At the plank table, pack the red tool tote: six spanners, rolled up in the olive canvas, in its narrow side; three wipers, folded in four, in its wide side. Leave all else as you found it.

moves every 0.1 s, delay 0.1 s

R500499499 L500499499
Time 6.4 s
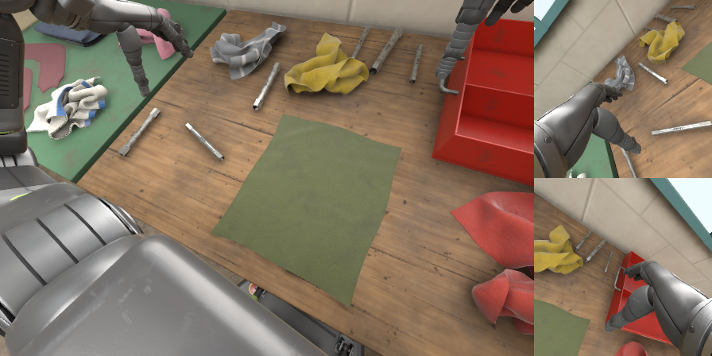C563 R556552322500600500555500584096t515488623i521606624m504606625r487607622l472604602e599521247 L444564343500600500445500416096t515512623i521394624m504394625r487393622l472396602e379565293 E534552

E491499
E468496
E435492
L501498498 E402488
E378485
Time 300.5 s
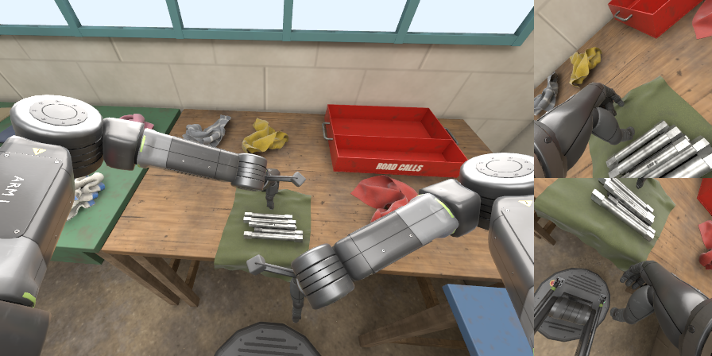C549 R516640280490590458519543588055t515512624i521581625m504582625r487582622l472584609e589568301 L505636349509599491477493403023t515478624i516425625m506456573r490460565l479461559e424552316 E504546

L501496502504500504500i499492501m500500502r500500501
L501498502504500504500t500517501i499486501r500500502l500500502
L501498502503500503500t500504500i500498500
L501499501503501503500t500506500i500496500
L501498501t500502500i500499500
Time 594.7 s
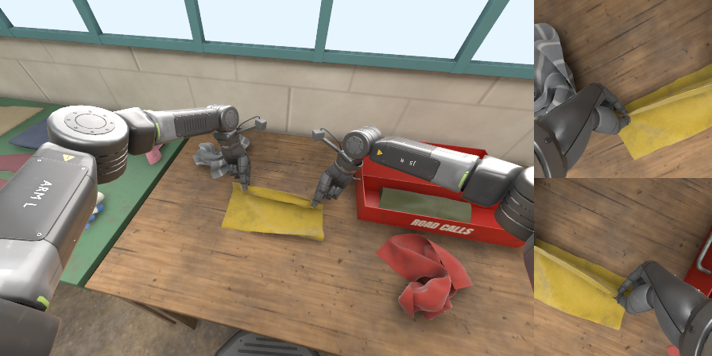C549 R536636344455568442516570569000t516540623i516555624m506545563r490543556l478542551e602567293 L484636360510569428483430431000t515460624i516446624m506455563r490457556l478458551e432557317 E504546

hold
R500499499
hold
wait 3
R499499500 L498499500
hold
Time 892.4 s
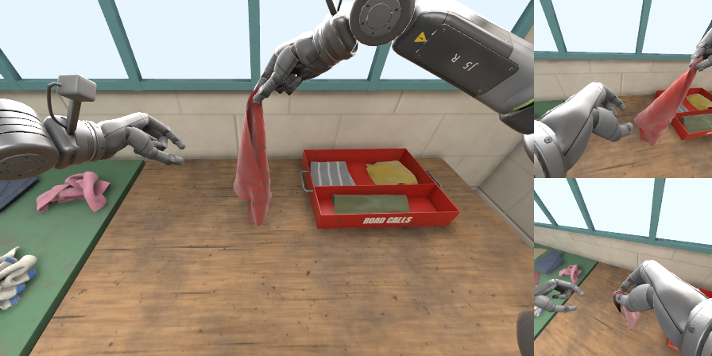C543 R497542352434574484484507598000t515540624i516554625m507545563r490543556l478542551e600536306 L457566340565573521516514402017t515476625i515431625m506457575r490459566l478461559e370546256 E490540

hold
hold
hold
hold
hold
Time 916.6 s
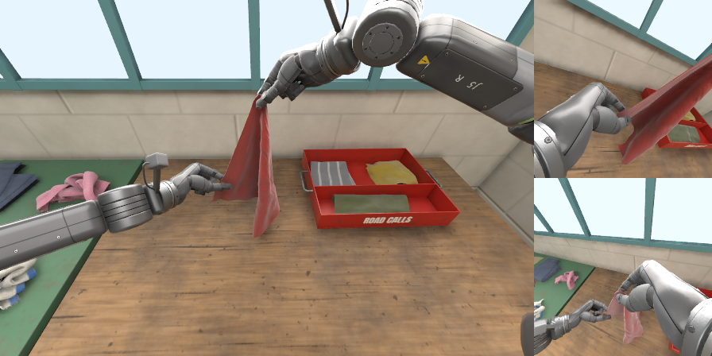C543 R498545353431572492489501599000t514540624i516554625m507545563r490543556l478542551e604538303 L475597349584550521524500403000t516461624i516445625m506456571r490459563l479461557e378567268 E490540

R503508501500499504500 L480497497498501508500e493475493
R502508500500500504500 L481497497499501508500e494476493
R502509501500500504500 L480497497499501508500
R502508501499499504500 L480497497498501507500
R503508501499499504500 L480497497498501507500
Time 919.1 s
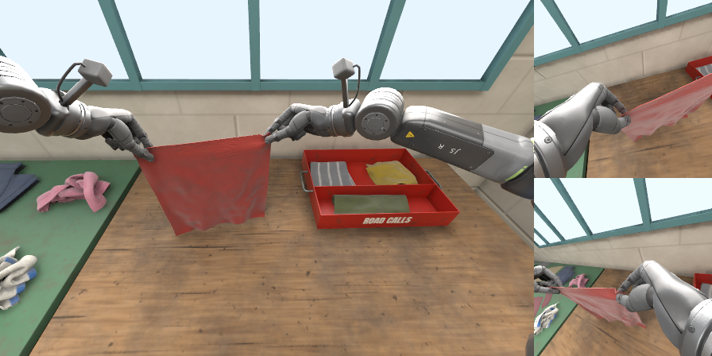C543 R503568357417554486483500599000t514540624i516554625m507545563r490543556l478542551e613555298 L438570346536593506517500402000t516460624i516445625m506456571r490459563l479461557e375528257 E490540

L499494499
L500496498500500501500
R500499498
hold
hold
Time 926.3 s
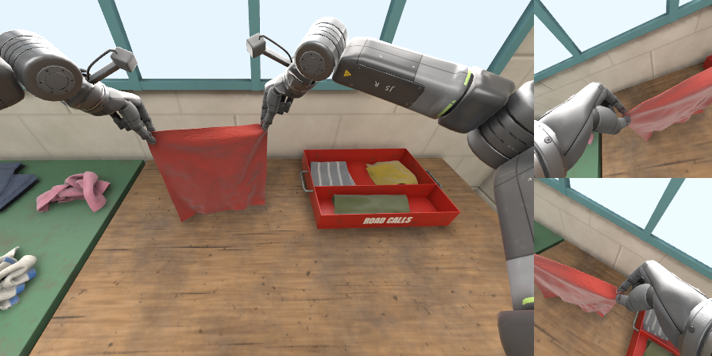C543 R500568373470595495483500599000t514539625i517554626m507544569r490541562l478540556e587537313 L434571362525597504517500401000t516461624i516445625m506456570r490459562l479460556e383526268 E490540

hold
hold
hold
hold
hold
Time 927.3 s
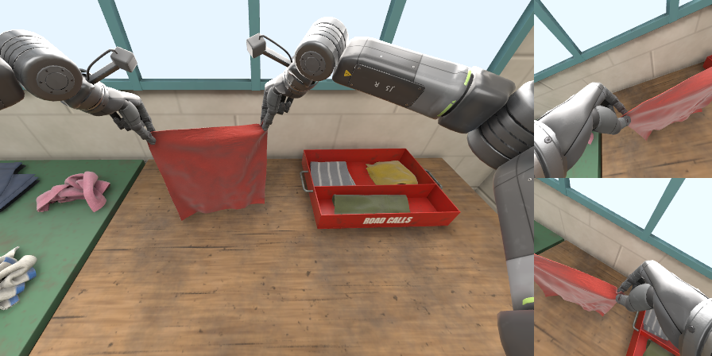C543 R500568373470595495483500599000t514539625i517554626m507544569r490541562l478540556e588537313 L434571362526597504517500401000t516461624i516445625m506456570r490459562l479460556e383526268 E490540

hold
hold
hold
hold
hold
hold
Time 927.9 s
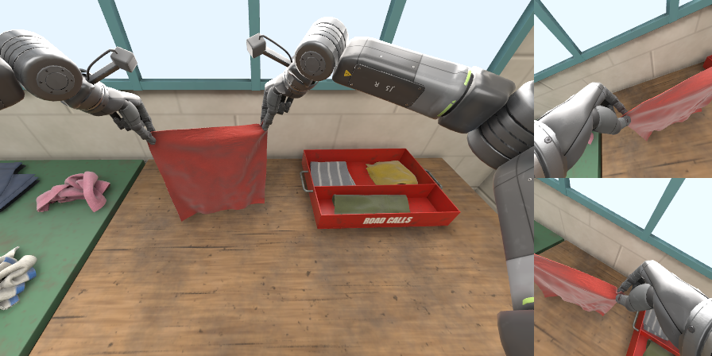C543 R500568373470595495483500599000t514539625i517554626m507544569r490541562l478540556e588537313 L434571362526597504517500401000t516461624i516445625m506456570r490459562l479460556e383526268 E490540

hold
hold
hold
R501500499t501508498i500493498 L501501499t500495499i501504499
R501502498t502510497i501490497m500500498r500501498l501501498 L501502498t500493498i501507498m500500497r499500498l500500498
R500504497500500499500t502511496m500500497r500500497 L501505496t500492497r499500497
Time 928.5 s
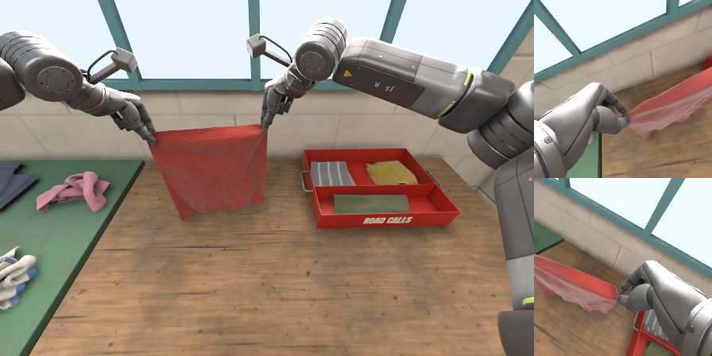C543 R500568373470595495483500599000t514539625i516554626m507544569r490541562l478540556e588537313 L434571362525597504517500401000t516460624i516445625m506456570r490459562l479460556e383526268 E490540

R500505495500500498500t502512496i502490496r500501497l501501498 L501507495t500492497i501508497m500500497l501499498
R500507492i502490496m500500497r500501497l500501498 L501508493m500500497r500499497l501499498
R501507491500500498500m500500497l500500498e503498498 L501508491m500500497l500499498
R503506489r500501498l500501498 L502507488r500499497l500500498
R503504486m500501498 L503505486m500499498r500499498l500499498
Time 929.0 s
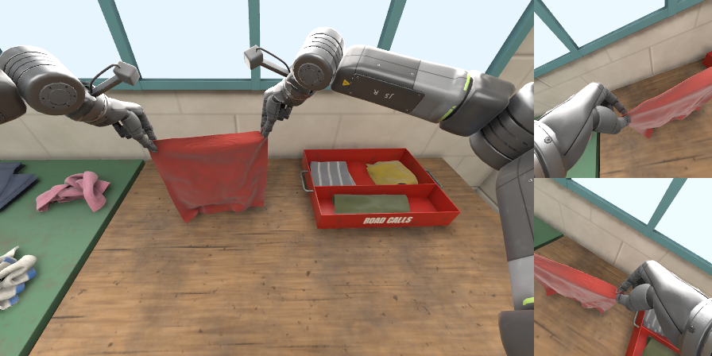C543 R500572370473596495483500599000t514540625i517554626m507544564r490542557l478541552e588537313 L434576359526597504517500401000t516460624i516446625m507456564r490458558l478459552e382527267 E490540

R503503484r500501499 L504503485e496498493
R503503483 L504503484499500500500r500499499e496498493
R504503483499500500500 L504502483e495499492
R504503483 L503503482499500500500e495500492
R503503483498500499500 L503503483
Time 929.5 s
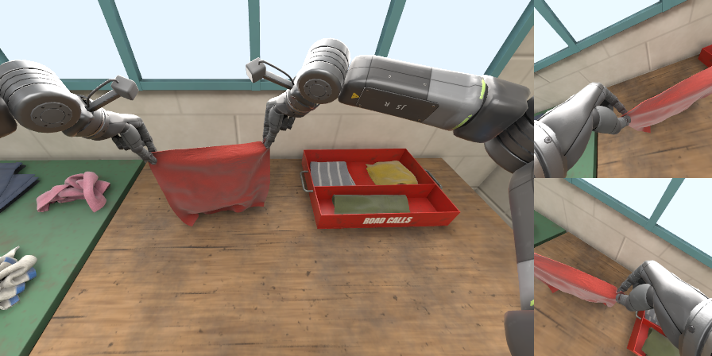C543 R502574363473596495483501599000t514540625i517554626m507545563r490543556l478542551e592537311 L436578351525597504517499401000t516460624i516446625m507455563r490457556l478458551e379528263 E490540

R503504483 L503505483498500500500
R503505484498499500500 L503506484
R504507484498499500500 L503507484498500499500
R504507484498500499500 L504507484497500499500
R504508483497500499500 L503508483497500500500
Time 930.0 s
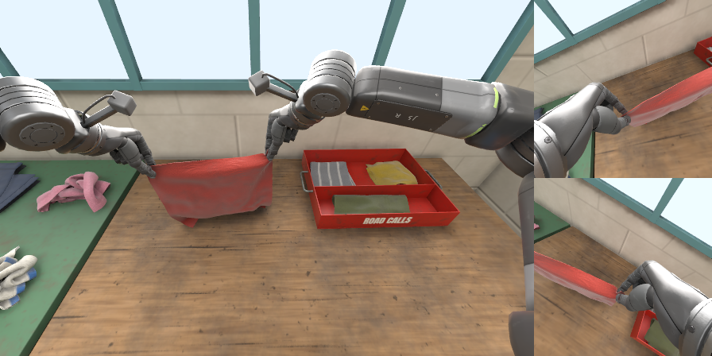C543 R503578354473596491483504598000t514540625i517554626m507545563r490543556l478542551e596538309 L437582343526596501517496402000t516460624i516446625m507455563r490457556l478458551e376529259 E490540

R503508483 L503508483497500500500
R503509483498500500500 L503509483
R503509483498500500500 L504509483498500499500
R503510483497500499500 L504509483497500499500
R504510483497500499500 L503509483e498501495
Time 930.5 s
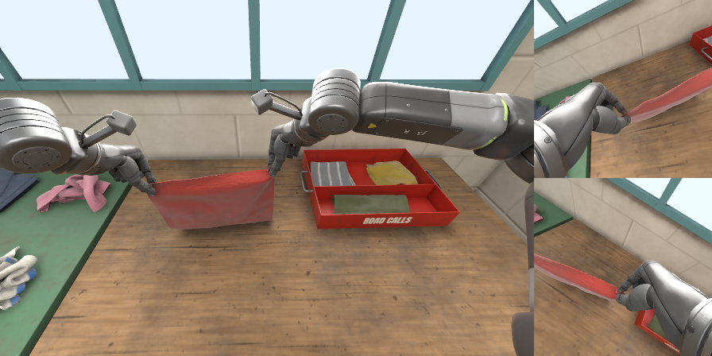C543 R505583346474596488483508598000t514540625i517554626m507545563r490543556l478542551e598540308 L439587334527596497517492402000t516460624i516446625m507455563r490457556l478458551e374531256 E490540

R504510483 L503510483498500500500
R504510483498500500500 L504510483498500500500
R503510484497500500500 L504510483497500500500
R503510484 L503510484
R503509485498500499500 L503510485498500499500
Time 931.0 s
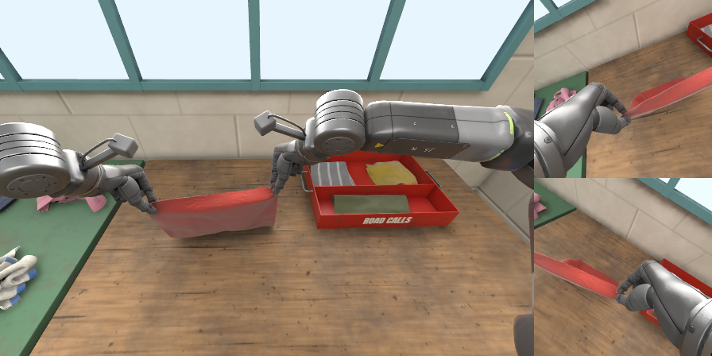C543 R506589338475595483483513598000t514540625i517554626m507545563r490543556l478542551e601542307 L440592326527596492517487402000t516460624i516446625m507455563r490457556l478458551e372532254 E490540

R503509486498500499500 L503509487498500499500
R502507488 L502507489
R502505492499500500500 L501504491499501500500
R501503495 L501502494
R501501497 L501501497499500500500
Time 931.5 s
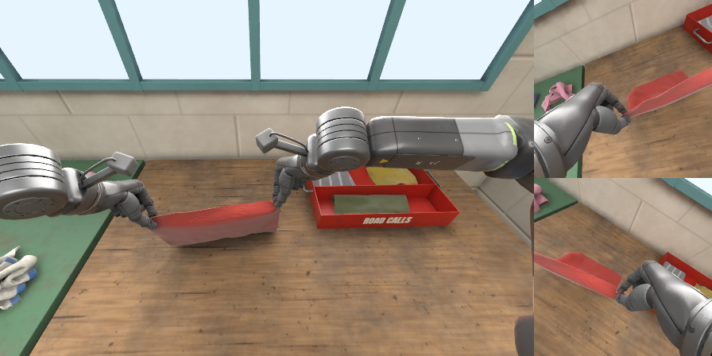C543 R507593332476595481483515597000t514540625i517554626m507545563r490543556l478542551e602544306 L441597320528595490517485403000t516460624i516446625m507455563r490457556l478458551e370535251 E490540

hold
hold
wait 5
R500498501 L500497501
R500496504 L500494504501500500500
R499493508501500500500 L499490508
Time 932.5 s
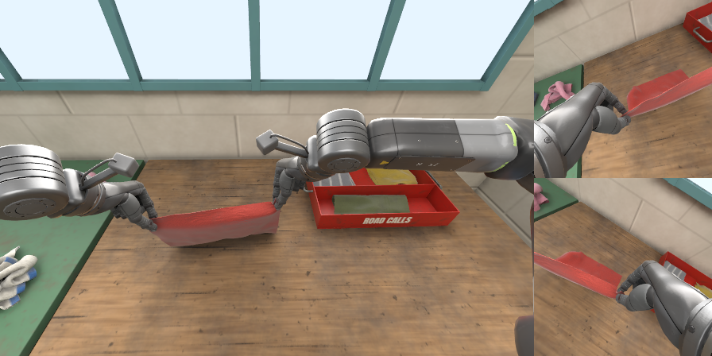C543 R507593332476595481483515597000t514540625i517554626m507545563r490543556l478542551e602544306 L441597320528595489517484403000t516460624i516446625m507455563r490457556l478458551e370535252 E490540

R498491511 L498487511502500501500
R497489514502500501500 L498484514502500501500e504491504
R498488516503500501500 L497482516503500500500e505489503
R498487517e496493501 L498482517502500500500e504491504
R497487517502500500500e495491502 L497481517502500501500
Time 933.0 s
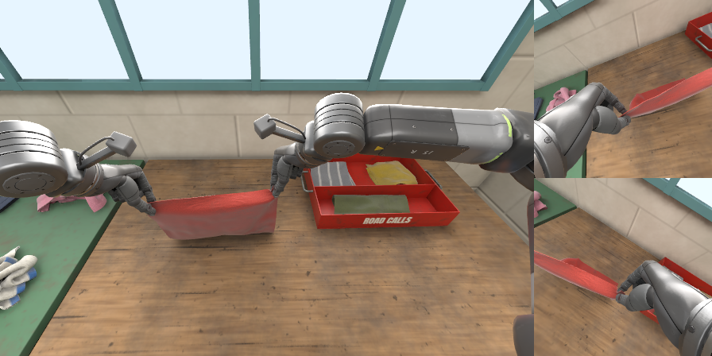C543 R506589338475595483483513598000t514540625i517554626m507545563r490543556l478542551e601542307 L440590327528596492517487402000t516460624i516446625m507455563r490457556l478458551e372531253 E490540

R497485517503500500500 L497482517502500501500
R497485517503500501500 L497482517503500500500
R497484518503500501500 L497482518503500500500
R497483518 L497482518503500501500
R497482518503500500500 L497482518
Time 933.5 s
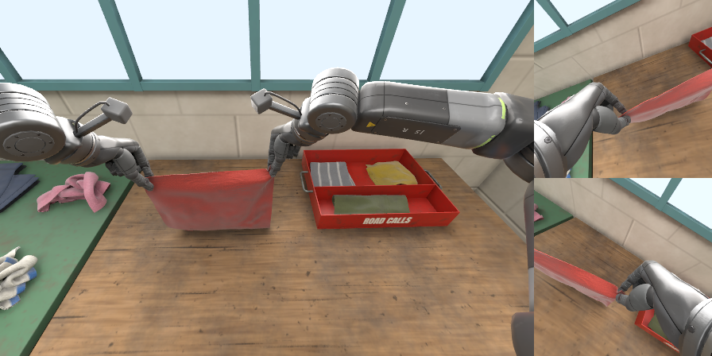C543 R504582348474596487483508598000t514540625i517554626m507545563r490543556l478542551e598539308 L438581337527596496517491402000t516460624i516446625m507455563r490457556l478458551e375528256 E490540

R497482518503501501500 L497482518502500500500
R497483518 L497483518503500500500
R497484518502500501500 L497485518
R497485519503500500500 L497486519502500501500
R497488519 L497488519502500501500
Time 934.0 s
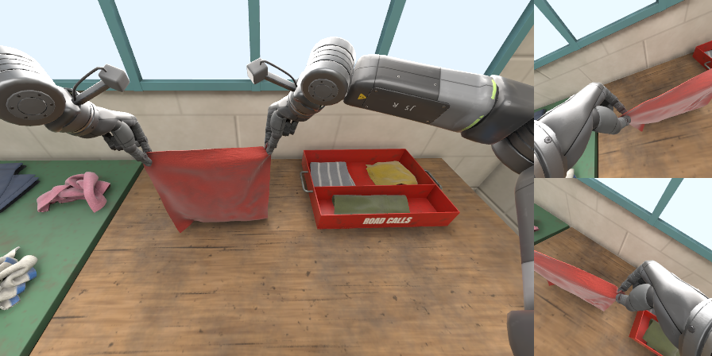C543 R503573358473596491483505598000t514540625i517554626m507545563r490543556l478542551e594537310 L437573347526596500517495402000t516460624i516446625m507455563r490457556l478458551e378526261 E490540

R497490520502500500500 L497490520502500500500e509495510
R497491521502500501500 L496491520502500500500
R497492521 L496491521
R496492520 L496492520502499500500
R497494518502500500500 L497493518
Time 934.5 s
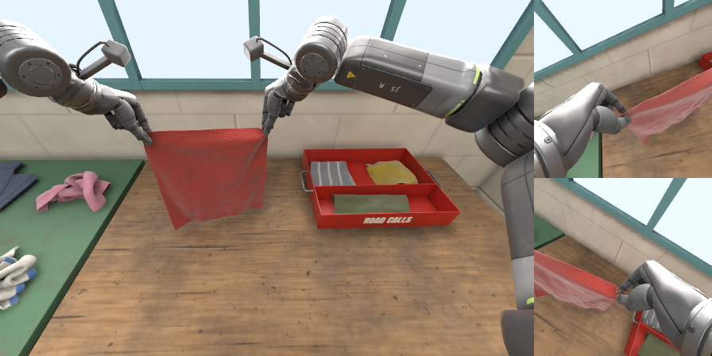C543 R501568369473596494483502599000t514540625i517554626m507545563r490543556l478542551e588536312 L435568358526597502517498401000t516460624i516446625m507455563r490457556l478458551e382524266 E490540

R497494515 L497494515502500501500
R499495510 L499496510
R499497506 L500497506501500500500
R500498502 L500497502
L500498500
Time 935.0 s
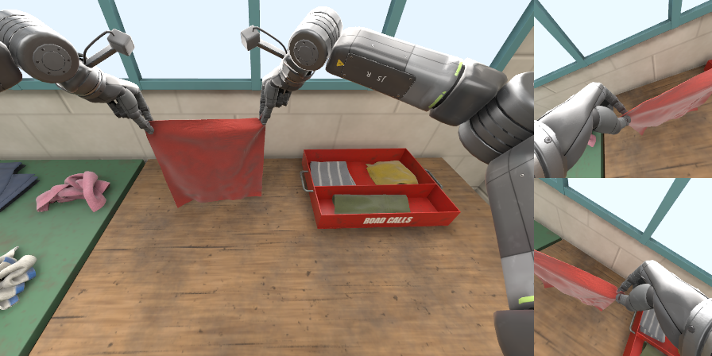C543 R499566377473596495483500599000t514540625i517554626m507545563r490543556l478542551e584535314 L433566365525597504517500401000t516460624i516446625m507455563r490457556l478458551e385524270 E490540

hold
R501499499
hold
hold
hold
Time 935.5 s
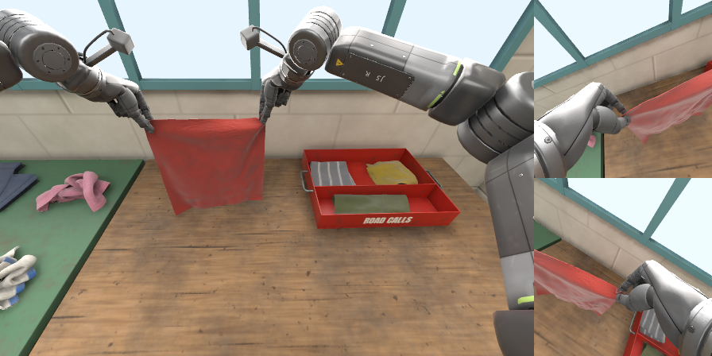C543 R499566377473596495483500599000t514540625i517554626m507545563r490543556l478542551e583535314 L433566366526597504517500401000t516460624i516446625m507455563r490457556l478458551e385525270 E490540

R501499499
hold
R501499499
hold
R501499499
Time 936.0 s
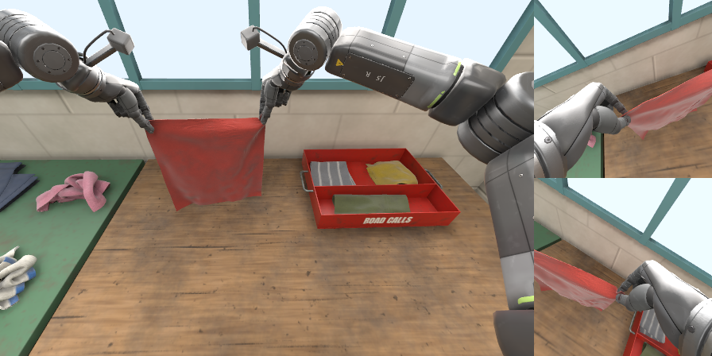C543 R499566377473596495483500599000t514540625i517554626m507545563r490543556l478542551e583535314 L433566366526597504517500401000t516460624i516446625m507455563r490457556l478458551e385525270 E490540

hold
hold
hold
hold
hold
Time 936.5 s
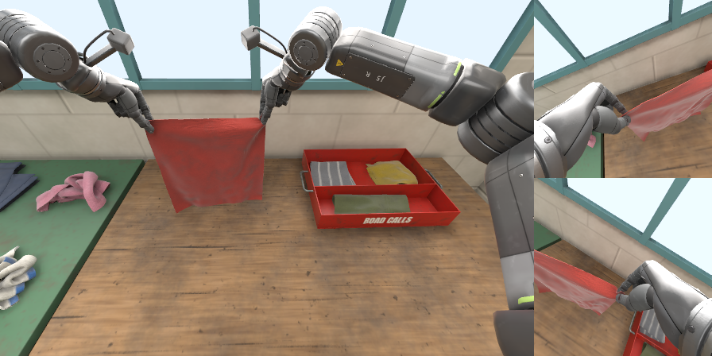C543 R499566377473596495483500599000t514540625i517554626m507545563r490543556l478542551e584535314 L433566366526597504517500401000t516460624i516446625m507455563r490457556l478458551e385525270 E490540

hold
hold
hold
hold
hold
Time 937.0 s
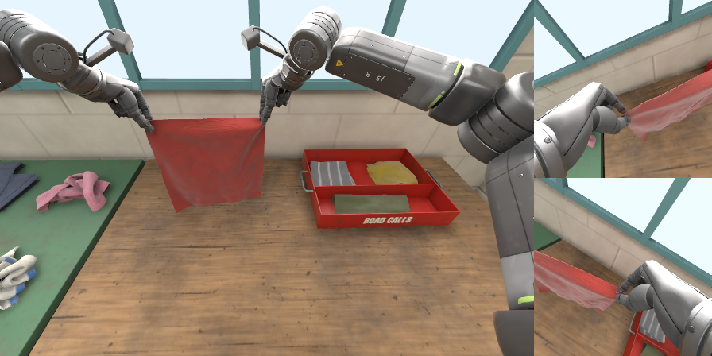C543 R499566377473596495483500599000t514540625i517554626m507545563r490543556l478542551e584535314 L433566366526597504517500401000t516460624i516446625m507455563r490457556l478458551e385525270 E490540

hold
hold
hold
hold
hold
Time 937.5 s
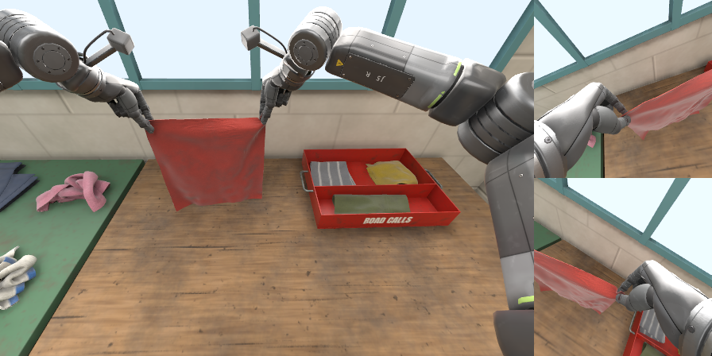C543 R499566377473596495483500599000t514540625i517554626m507545563r490543556l478542551e584535314 L433566366526597504517500401000t516460624i516446625m507455563r490457556l478458551e385525270 E490540

hold
hold
hold
hold
hold
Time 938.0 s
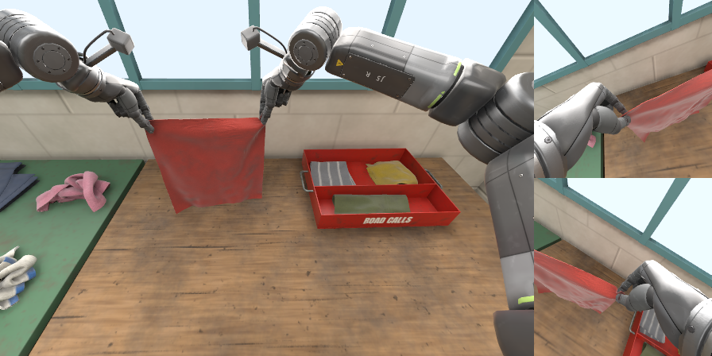C543 R499566377473596495483500599000t514540625i517554626m507545563r490543556l478542551e584535314 L433566366526597504517500401000t516460624i516446625m507455563r490457556l478458551e385525270 E490540

hold
hold
hold
hold
hold
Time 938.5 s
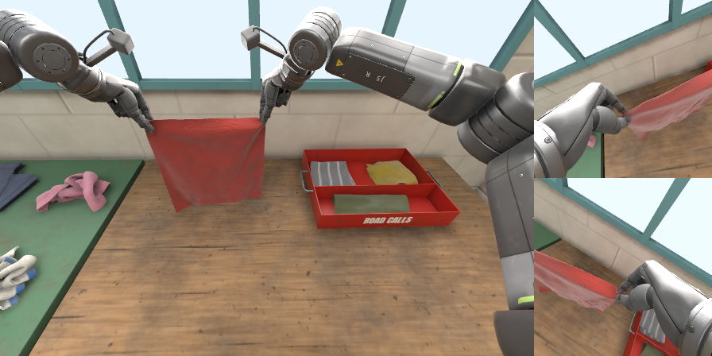C543 R499566377473596495483500599000t514540625i517554626m507545563r490543556l478542551e584535314 L433566366526597504517500401000t516460624i516446625m507455563r490457556l478458551e385525270 E490540

hold
hold
R501500496 L501500495
R505507478499500500500 L504508478499500500500
R509516457498500500500e525501489 L508518457498500500500e483500477
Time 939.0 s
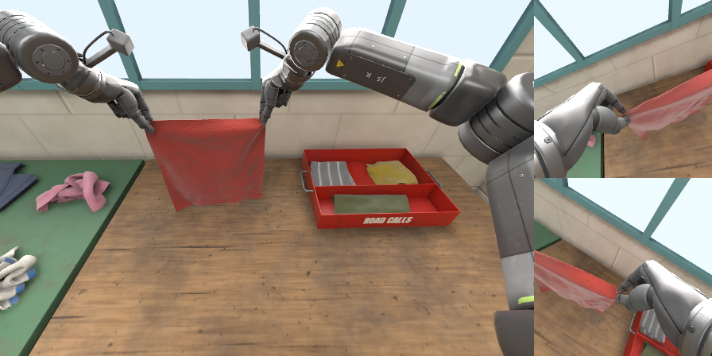C543 R500566376473596495483500599000t514540625i517554626m507545563r490543556l478542551e584535314 L433566364526597504517500401000t516460624i516446625m507455563r490457556l478458551e385525270 E490540

R512525439496500499500 L511529440496500499500e478504470
R512531432494500499500 L513537432494500499500e478510470
R512535435493500499500 L512542435493500499500e481513474
R511535442493500499500 L511541442493500499500
R509531454494499498500 L509534454494500499500
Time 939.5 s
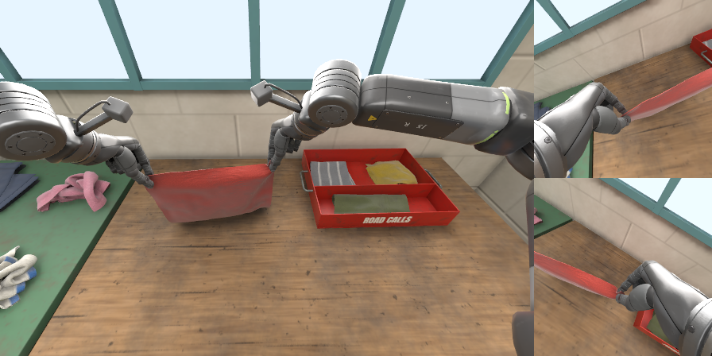C543 R505581345474596488483508598000t514540625i517554626m507545563r490543556l478542551e598538308 L439584334527596497517492402000t516460624i516446625m507455563r490457556l478458551e375528256 E490540

R507526464494499498500 L507529465494500499500
R504518477496500499500 L504521477
R503512487 L502514487498501500500
R501506494499500500500 L501507494
L501502498499500500500
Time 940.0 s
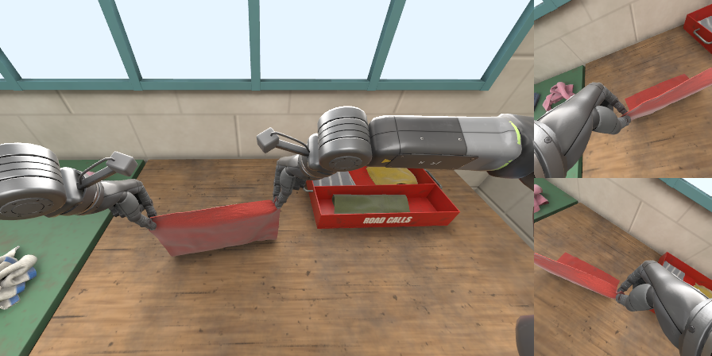C543 R508592331475595481483515597000t514540625i517554626m507545563r490543556l478542551e603543306 L441596320528596490517485403000t516460624i516446625m507455563r490457556l478458551e370534251 E490540

hold
hold
hold
hold
hold
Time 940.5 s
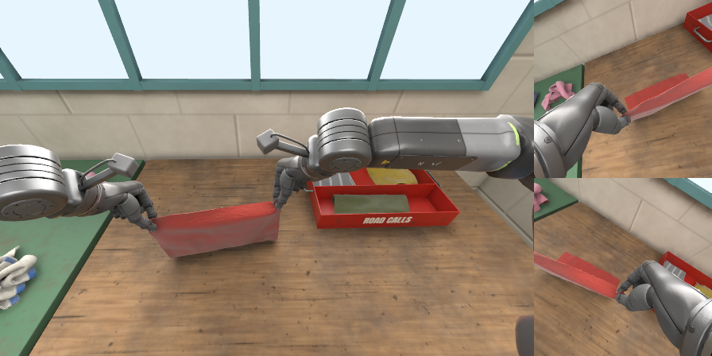C543 R507593331475595481483515597000t514540625i517554626m507545563r490543556l478542551e603543306 L441597320528595490517484403000t516460624i516446625m507455563r490457556l478458551e370534251 E490540

hold
hold
R501499499
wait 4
R500502500 L500501500
R500505501499500499500 L500504501499500500500
R500510502498500499500 L500508502498500500500
R500513503497500499500 L500512503497500499500
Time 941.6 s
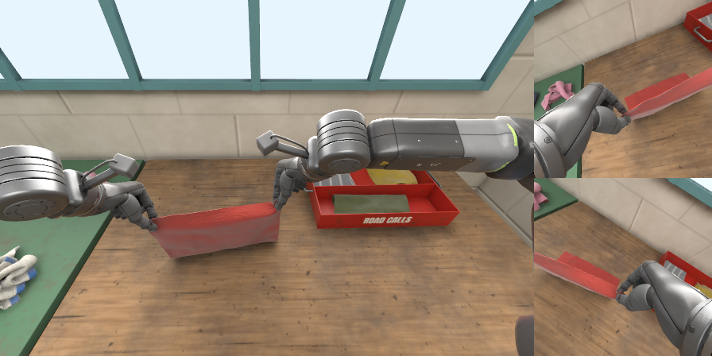C543 R507594331476595480483516597000t514540625i517554626m507545563r490543556l478542551e602544306 L441597320528595489517484403000t516460624i516446625m507455563r490457556l478458551e371535252 E490540

R500517504496500499500 L500515504496500499500
R499520505495499498500 L499517505495500499500e505501511
R499520508495500498500 L499517508494500499500
R499519509494500499500 L499517509493500499500
R498519511493500499500 L499517511493500499500
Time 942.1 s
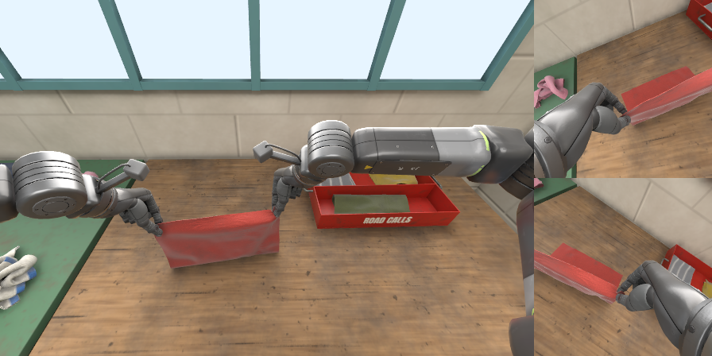C543 R507603334479594473484524596000t514540625i517554626m507545563r490543556l478542551e600548308 L441606322529594481517476404000t516460624i516446625m507455563r490457556l478458551e372536257 E490540

R498519512492500498500e490506507 L498517512492500498500
R498518512492500498500e489504507 L498516513492500498500
R498518512492500499500 L498516513492500499500
R498518512491500499500 L498516513492500499500
R499518513491500498500 L498517513492500499500
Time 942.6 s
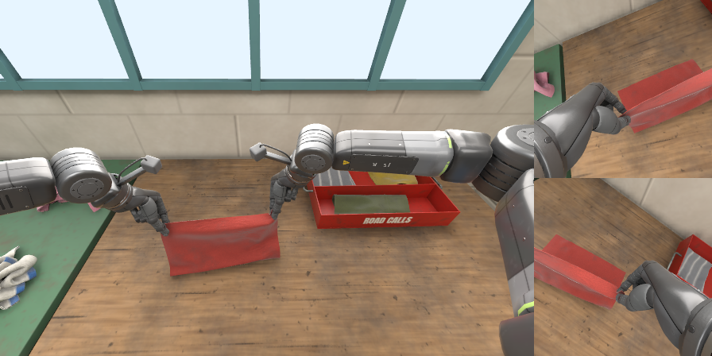C543 R506613340481589459484538591000t514540625i517554626m507545563r490543556l478542551e595552312 L440615329532589468516461409000t516460624i516446625m507455563r490457556l478458551e377539266 E490540

R498518512492500498500 L498516513492500498500
R498518512492500498500 L498517512491500498500
R498518512492500499500 L498517512491500499500
R498519512492500499500 L498517512492500499500
R498519512492500499500 L498517512492500499500
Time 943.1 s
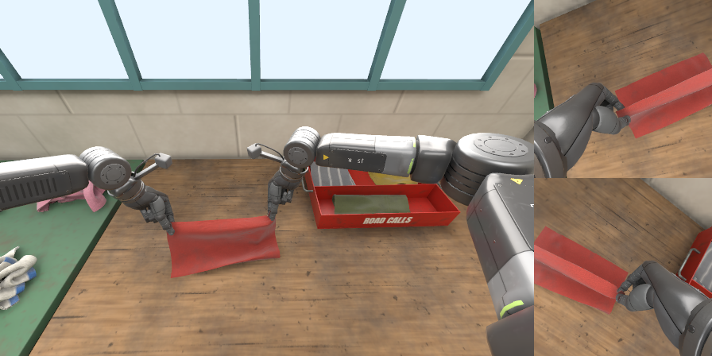C543 R505623346483582445485553584000t514540625i517554626m507545563r490543556l478542551e587557315 L439624335534582454514447417000t516460624i516446625m507455563r490457556l478458551e383545275 E490540

R499519511492500498500 L498518512492500499500e517513519
R499519510492500498500 L498519511492500498500
R498519509492501498500 L498518510493500498500
R498518509493501499500 L499517508493500499500
R499515507495500499500 L499514507494500499500
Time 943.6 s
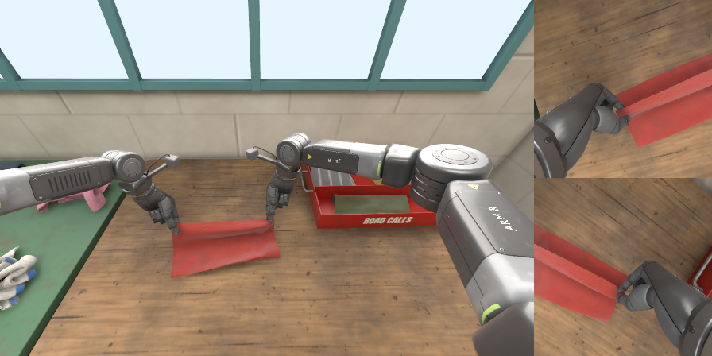C543 R504634352485573433487566574000t514540625i517554626m507545563r490543556l478542551e576564318 L438634341536573442512435425000t516460624i516446625m507455563r490457556l478458551e391553284 E490540

R500511504496500499500 L500510505496499500500
R500506503 L500506503498499500500
R500502501499500500500 L500502500499500500500
hold
hold
